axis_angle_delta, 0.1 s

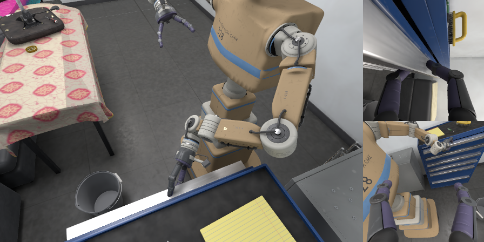R 295 -103 281, -8 89 -44, 96 -6 -29, 126, tips 0 -74 146, 0 74 147. L 525 438 71, 66 66 -35, 35 14 93, 7, tips 0 13 145, 0 -11 143. Camera 589 681 727, -24 -59 -77, -93 38 0

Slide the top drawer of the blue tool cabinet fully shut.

right position: 0.0 0.0 0.0; rotation: -0.80 -0.60 -0.03 0.1
left position: 0.0 0.6 -0.1; rotation: -0.55 0.63 0.54 1.3; gripper: 0.0; thumb: 0.0 -2.3 -1.2; index: 0.0 2.6 -1.3
